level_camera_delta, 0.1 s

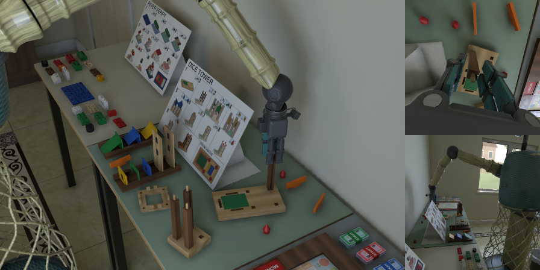R 197 974 1251, -1 100 -1, 17 -1 -99, 34. Base. Camera 1140, -1 58 81, 100 2 0

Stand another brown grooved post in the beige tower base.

R500476501 B500500500
